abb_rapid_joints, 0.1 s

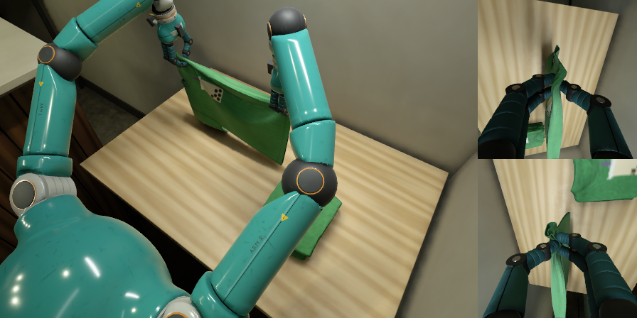R joints 147 45 -71 56 96 -109 -135, 625 -95 1072, 20 1 -98, -98 -1 -20, 0, tips 0 -6 143, 12 6 145, -12 6 145. L joints 155 66 -94 61 -72 102 28, 626 275 1071, 20 0 -98, 98 0 20, 1, tips 0 10 144, 12 -8 145, -12 -9 145. Torso joints 295. Base. Camera 92 -351 1578, 49 39 -78, 60 -80 -2
T_ROB_R: MoveAbsJ [147.3,44.7,-71.2,55.6,96.3,-109.0,-135.1], vmax, fine, tool0;
T_ROB_R: g_MoveTo 0.0;
T_ROB_R: Set_thumb [0.0,-5.9,142.7];
T_ROB_R: Set_index [11.5,6.2,145.3];
T_ROB_R: Set_middle [-11.5,6.3,145.1];
T_ROB_L: MoveAbsJ [154.9,66.3,-94.0,61.5,-72.0,102.4,28.0], vmax, fine, tool0;
T_ROB_L: g_MoveTo 1.0;
T_ROB_L: Set_thumb [0.0,9.7,143.6];
T_ROB_L: Set_index [11.5,-8.2,145.2];
T_ROB_L: Set_middle [-11.5,-8.6,145.4];
Set_torso [295.5];
Set_base [0.0,0.0,0.0];

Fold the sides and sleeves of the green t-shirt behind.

T_ROB_R: MoveAbsJ [146.6,47.0,-73.5,60.8,101.6,-109.1,-131.6], vmax, fine, tool0;
T_ROB_R: Set_thumb [0.0,15.8,129.5];
T_ROB_R: Set_index [11.5,-12.6,135.5];
T_ROB_R: Set_middle [-11.5,-11.2,135.5];
T_ROB_L: MoveAbsJ [154.0,68.9,-93.9,66.8,-70.1,103.4,30.9], vmax, fine, tool0;
T_ROB_L: g_MoveTo 0.0;
T_ROB_L: Set_thumb [0.0,2.8,140.6];
T_ROB_L: Set_index [11.5,-4.1,143.8];
T_ROB_L: Set_middle [-11.5,-3.3,143.1];
Set_base [0.0,0.1,0.0];
